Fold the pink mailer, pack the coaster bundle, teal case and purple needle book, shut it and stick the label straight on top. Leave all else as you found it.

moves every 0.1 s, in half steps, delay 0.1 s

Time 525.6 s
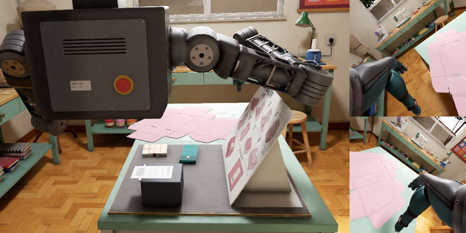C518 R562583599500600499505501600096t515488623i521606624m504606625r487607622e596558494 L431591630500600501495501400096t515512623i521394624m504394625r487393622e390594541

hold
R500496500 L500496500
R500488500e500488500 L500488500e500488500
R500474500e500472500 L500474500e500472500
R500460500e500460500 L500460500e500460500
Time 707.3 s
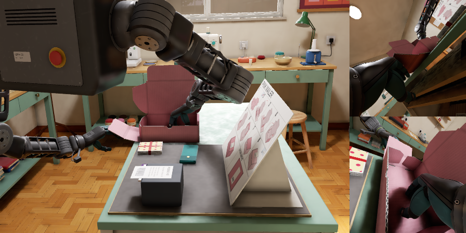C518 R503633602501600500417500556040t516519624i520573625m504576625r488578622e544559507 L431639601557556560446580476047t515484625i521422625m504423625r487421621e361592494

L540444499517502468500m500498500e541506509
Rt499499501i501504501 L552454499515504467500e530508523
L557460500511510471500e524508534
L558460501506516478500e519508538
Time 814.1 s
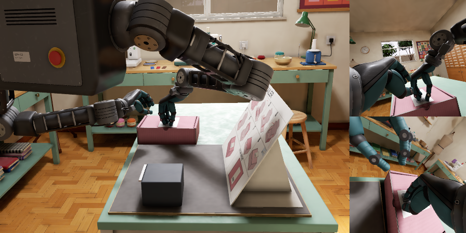C518 R491615585499600501430498571025t515527625i521567625m504568625r488567622e556554493 L475594571558560554497568427018t515470624i521437625m504436625r487436621e355591526

R538436469t500496499i500504500m500504500r500505500
R551438459t500503500i500498501
R553438455i500497500
R556438455t500502500
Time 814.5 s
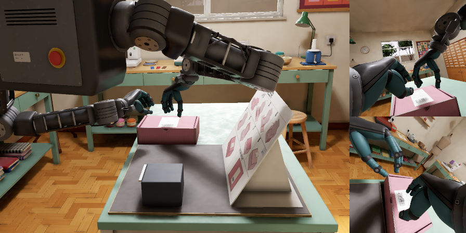C518 R498602580499600502430498571053t515512624i521581625m504580625r488579622e562546487 L475594571559560554497568427018t515470624i521437625m504436625r487436621e355591526

R556438455
R556438455
R552442457
R533464473
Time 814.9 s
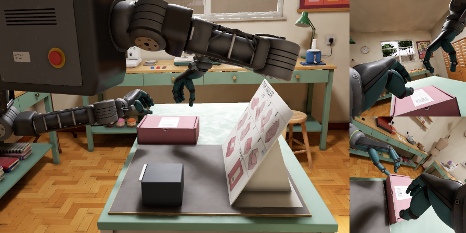C518 R510588571499600502430498571050t515514624i521579625m504580625r488579622e568536474 L475594571559560554497568427018t515470624i521437625m504436625r487436621e355591526

hold
R500500500
hold
hold
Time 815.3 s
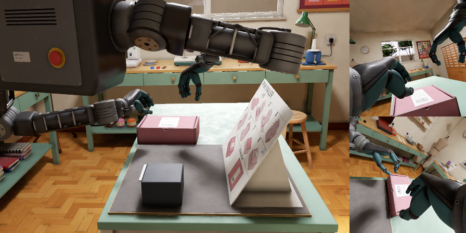C518 R514584568498600501430498571050t515514624i521579625m504580625r488579622e569532469 L475594571558560554497568427018t515470624i521437625m504436625r487436621e355591526

hold
hold
hold
hold
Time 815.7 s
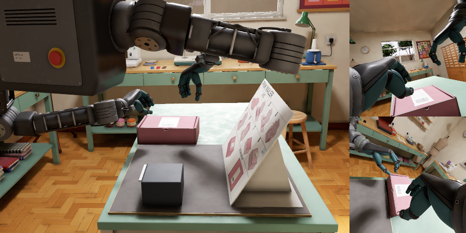C518 R514584568498600501430498571050t515514624i521579625m504580625r488579622e569532469 L475594571558560554497568427018t515470624i521437625m504436625r487436621e355591526

hold
hold
hold
hold
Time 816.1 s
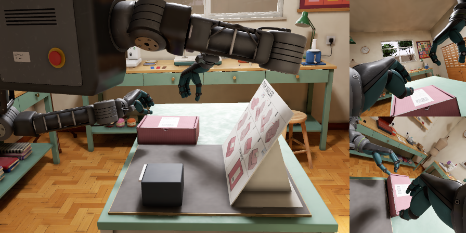C518 R514584568498600501430498571050t515514624i521579625m504580625r488579622e569532469 L475594571558560554497568427018t515470624i521437625m504436625r487436621e355591526

hold
hold
hold
hold
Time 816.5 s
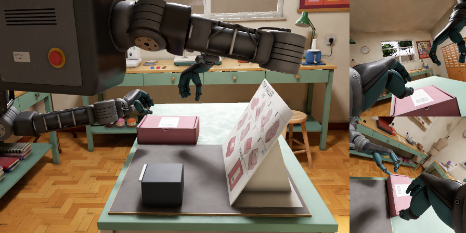C518 R514584568498600501430498571050t515514624i521579625m504580625r488579622e569532469 L475594571558560554497568427018t515470624i521437625m504436625r487436621e355591526

done
